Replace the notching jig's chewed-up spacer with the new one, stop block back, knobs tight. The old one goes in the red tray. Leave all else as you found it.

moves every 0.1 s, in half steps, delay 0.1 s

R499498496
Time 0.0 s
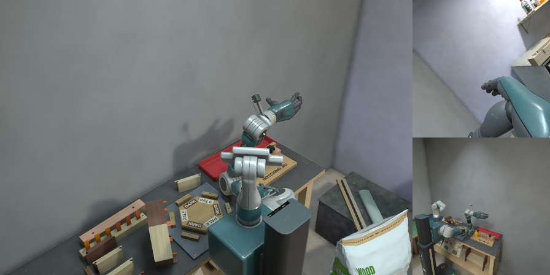C535 R562691581514512598598482489096t515488623i521606624m504606625r487607622l472604602e509770548

hold
Ri501500500r500489501l500498501
Ri502500500m501500500r500458494l502476507
Ri502500500m502500500r502437467l506446496
Rm502500500r503449447l507439468
Rr502477457l505461455
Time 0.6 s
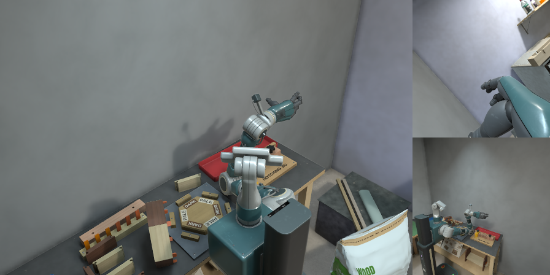C535 R562691581514512598598482489096t515488623i523605624m506606625r489543590l477550597e509770548

Rl501490465
Rl500501484
Rr500500498
R500496497r500501496l501500497
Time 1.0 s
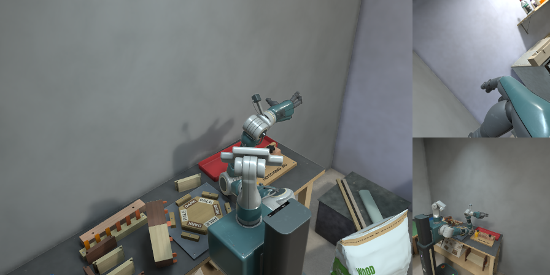C535 R562691581514512598598482489096t515488623i523606624m506606625r490539570l478539562e509770548

R500490497r500500498e502496499
R500482497r500500498e502486499
R499474496r500500498e502478499
R499466496e502472499
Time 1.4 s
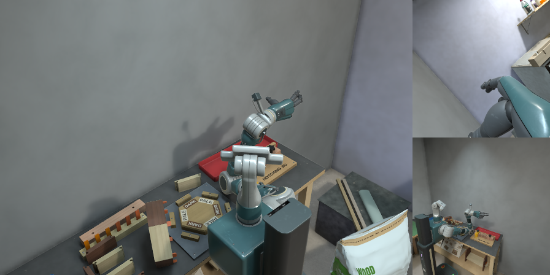C535 R562689582514512598598482489096t515488623i523606624m506606625r490540567l479539560e509767548

R499458496e502462499
R500452497e501456502
R500444497e499448506
R500446497e500448503
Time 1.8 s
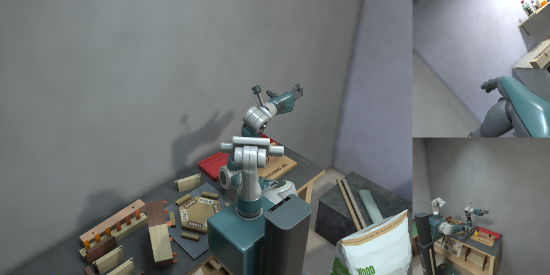C535 R562680582514512598598482489096t515488623i523606624m506606625r490540566l479539560e509757548

R499450496e500452500
R499454496e502458499
R499452496e500456500
R499454496e502460499
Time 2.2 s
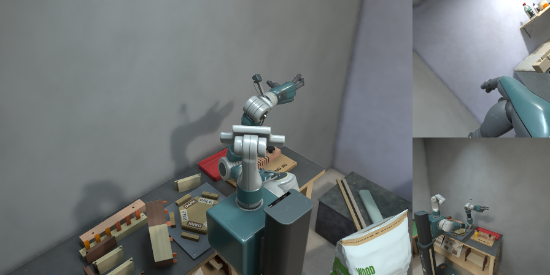C535 R562668581514512598598482489096t515488623i523606624m506606625r490540566l479539560e509747548

R498454497e502460499
R500454497e502458499
R500452497e500456500
R499454496e502458499
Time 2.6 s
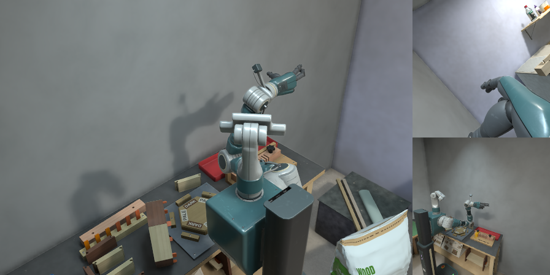C535 R562659582514512598598482489096t515488623i523606624m506606625r490540566l479539560e509738548

R499454496e503458500
R499456496e503460500
R500456497e502460499
R499454496e502458499
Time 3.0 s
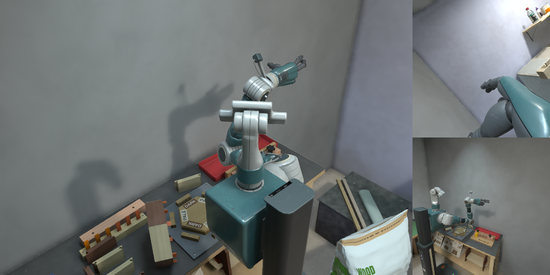C535 R562650582514512598598482489096t515488623i523606624m506606625r490540566l479539560e509729548

R499452496e502456499
R499452496e502456499
R500452497e502458499
R499450496e500454500
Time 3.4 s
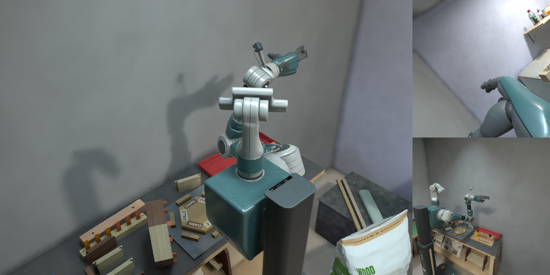C535 R562640582514512598598482489096t515488623i523606624m506606625r490540566l479539560e509719548

R499452496e500456500
R499454496e502458499
R500454497e503460500
R499454496e503458500
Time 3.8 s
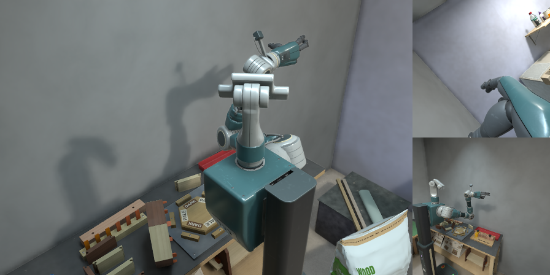C535 R562632582514512598598482489096t515488623i523606624m506606625r490540566l479539560e509710548

R499454496e501458502
R499456496e502460499
R499456496e502460499
R499456496e502462499
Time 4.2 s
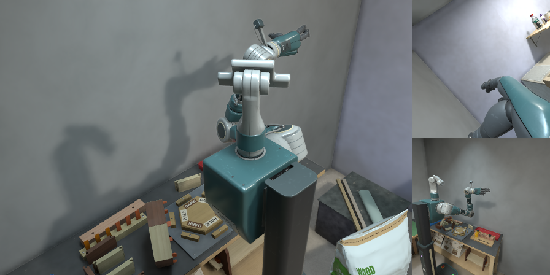C535 R562622582514512598598482489096t515488623i523606624m506606625r490540566l479539560e509701548

R499462496e503466498
R499470496e504476495
R499478496e504484495
R499486496
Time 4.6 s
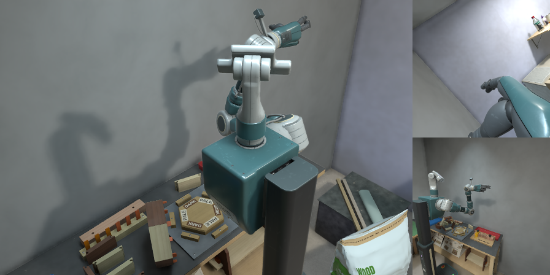C535 R562615582514512598598482489096t515488623i523606624m506606625r490540566l479539560e509695547

hold
hold
B500498500
B498493501
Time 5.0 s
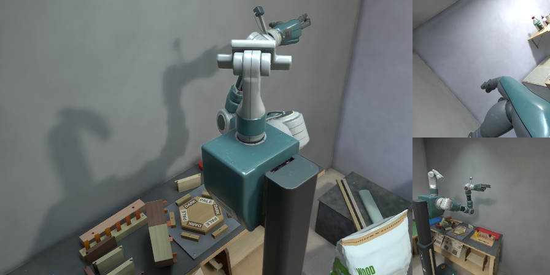C535 R562615582514512598598482489096t515488623i523606624m506606625r490540566l479539560e509694548

R502498496 B495484502
B492475504
B489466505
B487460506
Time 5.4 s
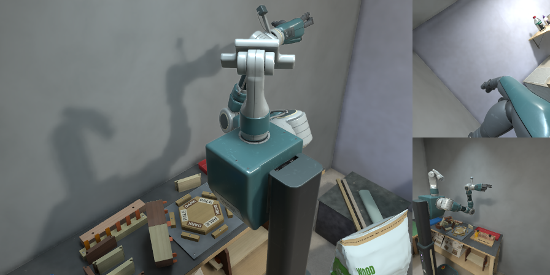C535 R569615585513512598598482489096t515488623i523606624m506606625r490540566l479539560e517694551

B486454507
B486451507
B485449508
B485449508
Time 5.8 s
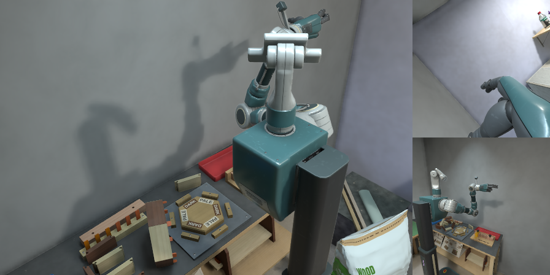C535 R586615594511512599598482491096t515488623i523606624m506606625r490540566l479539560e534694559

B485451508
B486454506
B487459506
B490466505
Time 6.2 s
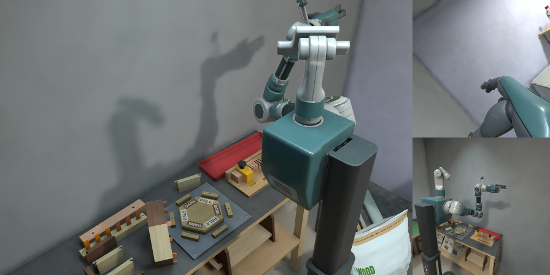C535 R602615603509512599598482493096t515488623i523606624m506606625r490540566l479539560e550694567

B492473504
B494482503
B497490502
hold
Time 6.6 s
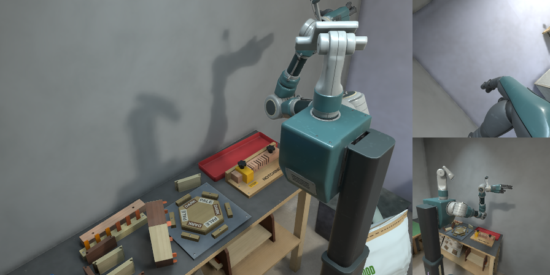C535 R608615607508512599598482494096t515488623i523606624m506606625r490540566l479539560e557694570

hold
hold
hold
hold
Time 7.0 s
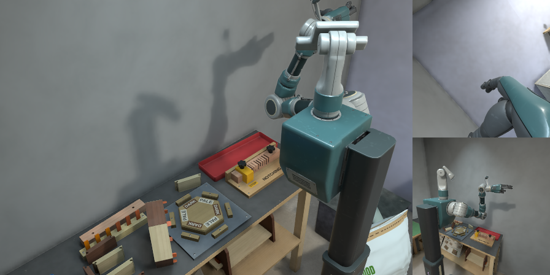C535 R607615607508512599598481494096t515488623i523606624m506606625r490540566l479539560e557694570

hold
hold
hold
hold
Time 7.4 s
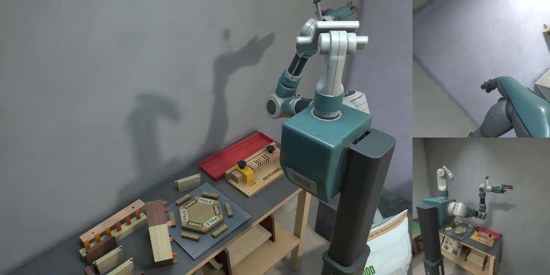C535 R608615607508512599598482494096t515488623i523606624m506606625r490540566l479539560e557694570

R496498498502500499500
R484498502502498496500e513516500
R468500507503494490500e528528501
R451504514504490485500e541540502
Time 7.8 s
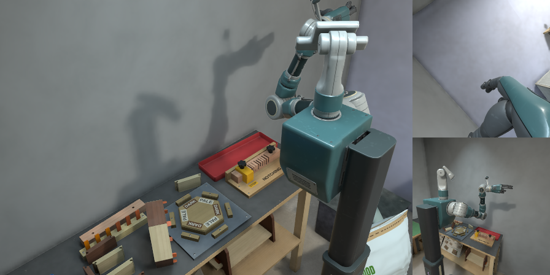C535 R605615608507511599598478496096t515488623i523606624m506606625r490540566l479539560e560697570

R433512520503486480500e553552498
R414526525500482477500e564558495
R398544527498478471500e580564490
R384568529494474469500e592568486
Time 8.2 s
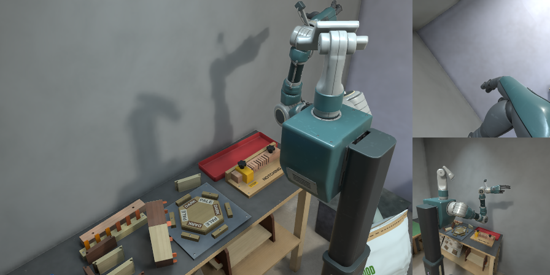C535 R590618613498509600594466505096t515488623i523606624m506606625r490540566l479539560e573708569

R376596531488472467500e603564481
R375630526482468466500e611558475
R380662517475468464500e619552469
R394694505468468464500e621542465
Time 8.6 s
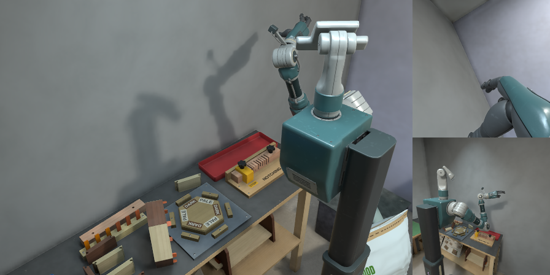C535 R561646620481524595577444530096t515488623i523606624m506606625r490540566l479539560e594720564

R416716491461472464500e621528462
R442736479454474462500e618518461
R470744467449476456500e611506462
R497748460442478449500e600500463
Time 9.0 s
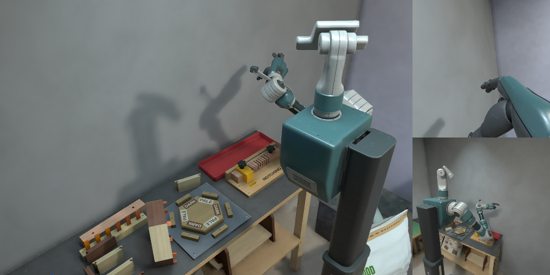C535 R548688618475552581556439556096t515488623i523606624m506606625r490540566l479539560e618725556

R518734457438478444500e582496466
R529704456439478446500e561494472
R532660459448480454500
R529616466458484464500
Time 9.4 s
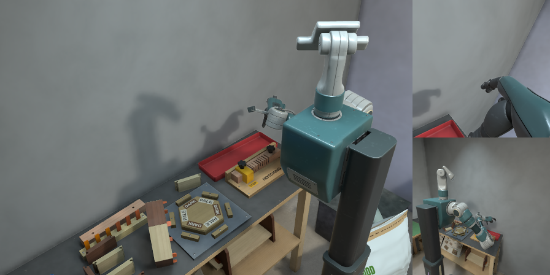C535 R553735609492587549524454585096t515488623i523606624m506606625r490540566l479539560e632724550

R522580473469488476500
R514548482481492484500
R507520490
R504504495496498498500
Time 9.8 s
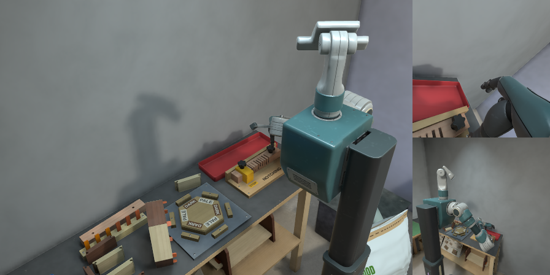C535 R557751604504595531511469594096t515488623i523606624m506606625r490540566l479539560e634724548

R500498497
R499498498500500500500
Ri500498501
R500504500497492500500t500506501i500491501m500494500
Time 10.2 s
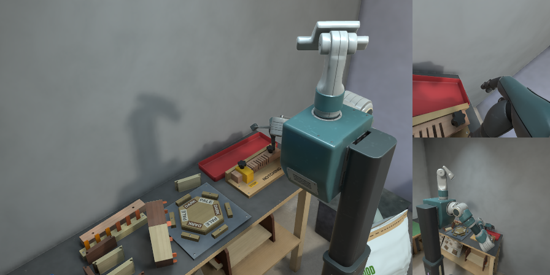C535 R557751604504595530511469595096t515488623i523605624m506606625r490540566l479539560e634724548

R501514504493478500500t500511501i500486501m500488500
R503524510487464500500t500511501i501488500m500488500
R504534512482452499500t500512500i501490500m500488500
R504538515479444498500t500512500i500489500m500488500
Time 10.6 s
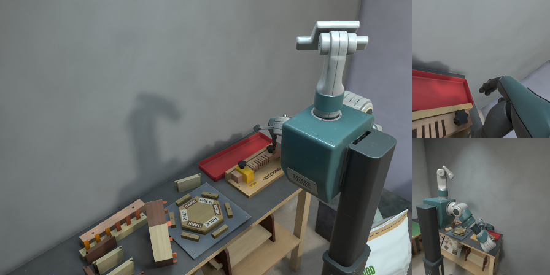C535 R557755605499597524493476597079t515499624i524591625m506594625r490540566l479539560e643716551

R502540516478442497500t500512500i500495500m500489500
R499538516481444494500t500506500i500496500m500495500
R498538514481446492500t500501500i500499500m501500500
R498532511484452492500t500510499i499493499m500495499r500501499l500500499
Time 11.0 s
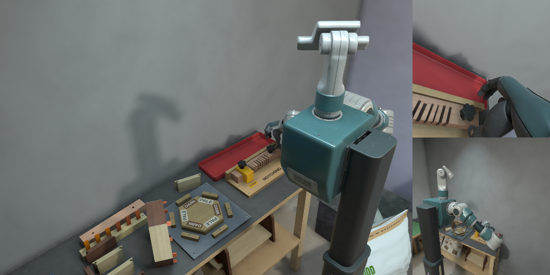C535 R558764608496600509455491589057t515511624i524583626m506583625r490540566l479539560e649704557

R500524510488462494500t500502500i500499500m500498500r500501500l500500499
R499514506493476498500t500511499i500495499m500493499r500500499
Rt500496500i500502500m500501500r500500501l500500501
Ri500502500
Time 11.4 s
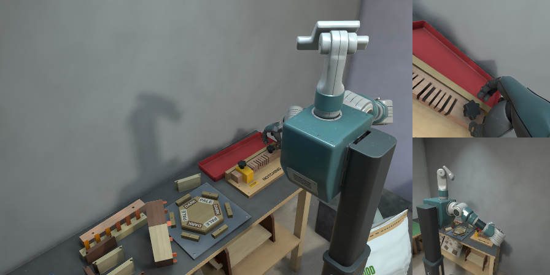C535 R557768610499600500435499576045t515518624i523578625m506578625r490540566l479539559e648700561

hold
hold
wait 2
R499498496
hold
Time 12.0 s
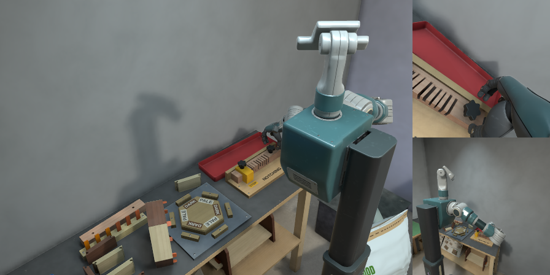C535 R557768610499600500435499576054t515512624i523581625m506581625r490540566l478539560e649700561

hold
R499500496t500502500i500499500
R497504492t500506500i500495500m500496500
R494508489
R493512488499500498500i500495500m500496500
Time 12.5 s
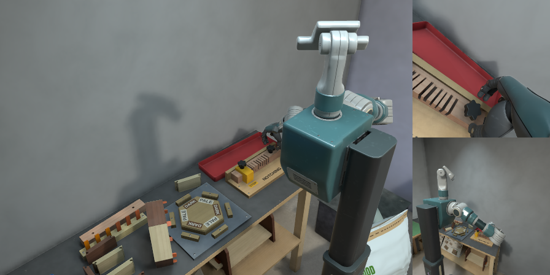C535 R557769609499600501435499576048t515515624i523578625m506579625r490540566l478539560e648701560

R493512490t500504500i500495500m500496500
Ri500495500m500496500
Rt500503500i500495500m500496500
Rt500503500i500496500m500496500
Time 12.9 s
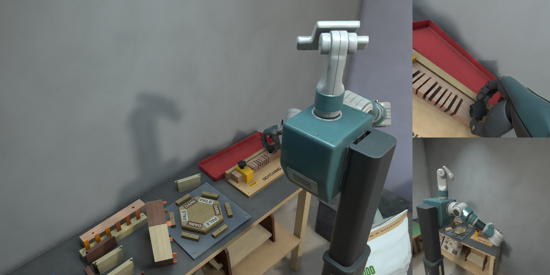C535 R556771608500600500435500576037t515520624i523572625m506574625r490540566l478539560e647702560

Rt500503500i500496500m500496500
Rt500503500i500501500m500496500
R499498496500496500500t500503500i500501500m500496500
R499500496500474500500t499500500i500499500m500501500
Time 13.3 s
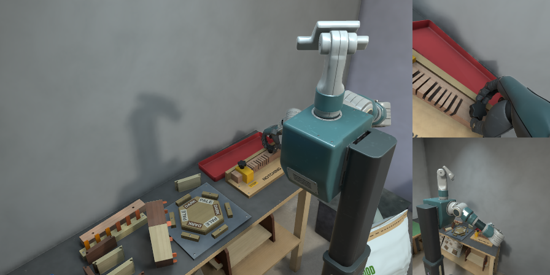C535 R556771608500600500434500575033t515522624i524571625m506570625r490540566l478539560e647702560

R499500496500450500500t501515497i499490498m500493498r500500498l501500498
R500500497500438500500t503531489i498482495m499486494r500500497l501500497e502442536
R502498499500436500500t504540483i498478493m499480492
R503498500500438500500r500500497l501500497
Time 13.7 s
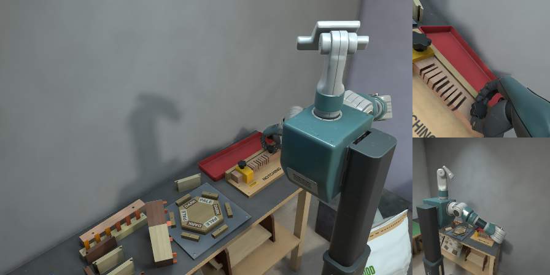C535 R556771608501600500410501545027t517526624i524567625m505568624r490540564l479539557e647693566

R500498500498436501500t502539483i497480493m500480492r500500497
R500496500498434501500l501500498
R498496501500432503500r500500497l500500498
R497496500501432502500
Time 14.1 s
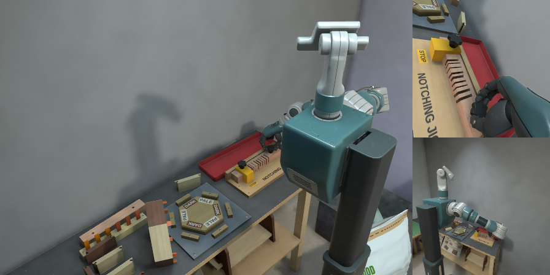C535 R556771608501600500400501506026t518526624i524567625m505568624r490540561l479539555e643693569

R497496500501432502500t500539482r500501497l500500498
R497496500498440501500
R497496500498464501500r500501498l500501498
hold
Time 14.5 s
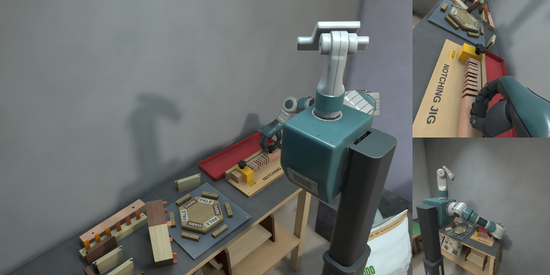C535 R556771608500600500407500463026t518526624i524567625m505568624r490541558l479540553e637698571

R496496498
Rt499539482r499501499l500501499
R494496499t498527490i498487496m500487495r500501499
R491496502t499507498i500497499m500497499r501500500l500500501
R486496505501500502500t500499500i500501500m500501500r500499501l500499501
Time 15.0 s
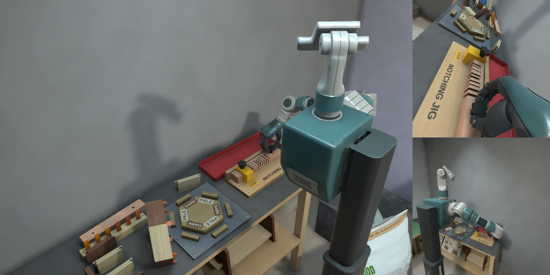C535 R556771608500600500408500462027t519525624i524567625m505568625r490542557l478541551e636698571

R482496509t500499500i500502500m500502500
R476496511501502502500t499500500i499502500m500503500
R467498512500506500500t496502499i499502500m500503500
R459498506500510500500t495498499i500507500m500507500r500500502l501500501
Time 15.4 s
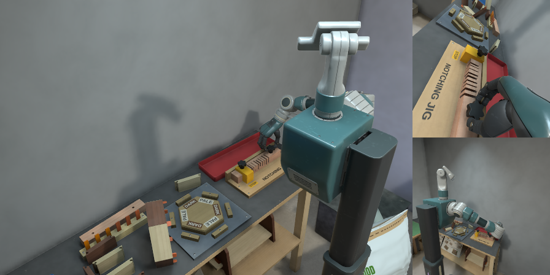C535 R552771611500600501407500463039t521516625i524570625m505571625r490541558l478540552e633699572

R454498495500512500500t494497499i500509500m500509500r500500504l500500503
R455498484500512500500t496499499m501506500r500499504l501499503
R464496472500514500500t498503500m501503501r500498503l500500502
R478498464500516500500t500505500r500499503l500500502
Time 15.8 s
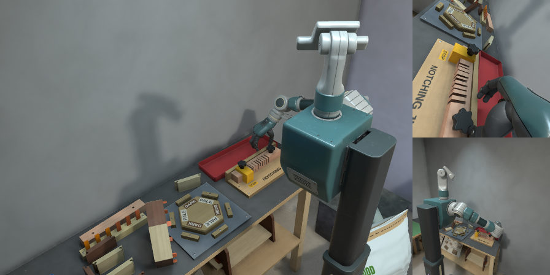C535 R545771610500600501405500470053t512510624i524578625m506578625r490540562l478539555e630701572

R494498459500516500500t503506500l500500502
R510498460500516500500t506505501
R527500470500518500500t508501501r500501502l501500502
R540502483500520500500t508497502
